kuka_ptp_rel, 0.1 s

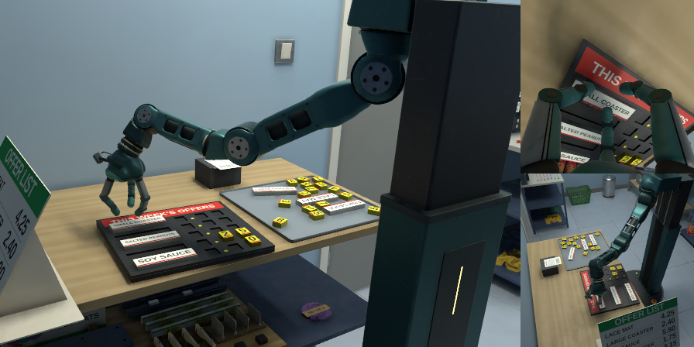R joints -35 51 51 28 -78 123, 552 371 843, 8 -6 -99, 0 -100 6, 44, tips 0 -31 152, 26 15 152, -26 15 152. Torso joints 607. Base. Camera -674 781 1377, 79 -52 -32, -54 -84 5

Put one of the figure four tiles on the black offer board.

PTP_REL {A1 0.96, A2 -2.62, A3 5.78, A4 -3.19, A5 -2.24, A6 -3.32}
GRIP(41.0)
SET_thumb({thumb_x 0.0, thumb_y -2.3, thumb_z 1.0})
SET_index({index_x 2.4, index_y 1.7, index_z 1.0})
SET_middle({middle_x -2.4, middle_y 2.7, middle_z 1.0})
